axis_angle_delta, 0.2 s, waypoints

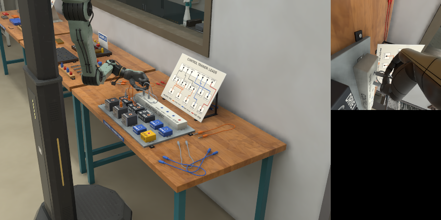R 523 167 90, 8 -90 -43, 100 8 1, 0, tips 22 44 128, 25 65 131, 8 52 88, -13 49 78. Base. Camera -572 -1848 1078, 47 76 -44, 85 -52 1

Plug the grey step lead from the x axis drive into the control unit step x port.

position: 0.0 0.0 0.0; thumb: 0.2 1.8 -0.9; index: 0.4 -1.6 -1.0; middle: 0.0 0.0 -0.4; ring: 0.0 0.0 -0.4
base: 0.0 0.0 0.0
